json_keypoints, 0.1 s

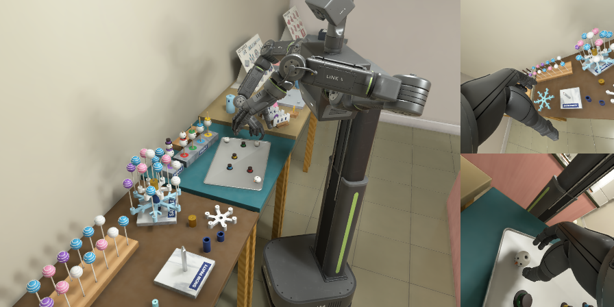R 233 -365 44, -1 1 -100, -71 70 1, 44, tips 13 11 104, 20 68 105, 5 68 105, -9 34 55, -18 32 50. L 427 375 532, 0 0 -100, -100 0 0, 81, tips 13 10 103, 18 -89 104, 3 -90 105, -11 -90 102, -24 -88 86. Base. Camera 638 1276 1058, -13 -82 -56, -99 16 0
{"right": {"points": [234.1, -366.2, 163.9, 256.1, -387.7, 43.6, 210.4, -342.9, 44.2], "thumb": [12.8, 11.0, 104.3], "index": [20.0, 67.6, 105.3], "middle": [5.3, 67.7, 105.1], "ring": [-8.6, 34.2, 55.0], "little": [-18.2, 32.4, 50.3]}, "left": {"points": [427.5, 375.4, 652.0, 377.1, 375.3, 532.0, 477.7, 375.4, 531.9], "thumb": [12.6, 10.4, 103.3], "index": [17.8, -89.1, 104.2], "middle": [3.4, -89.6, 105.2], "ring": [-10.6, -90.1, 102.1], "little": [-23.7, -87.9, 85.7]}, "base": [0.0, 0.0, 0.000]}

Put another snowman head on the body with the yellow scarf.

{"right": {"points": [232.9, -365.6, 160.2, 254.9, -387.5, 40.0, 209.2, -342.5, 40.5], "index": [20.0, 67.8, 105.3], "middle": [5.3, 67.9, 105.0], "ring": [-8.6, 34.3, 55.0], "little": [-18.0, 32.4, 50.3]}, "left": {"points": [427.3, 375.4, 652.0, 376.9, 375.3, 532.0, 477.5, 375.4, 531.9]}}
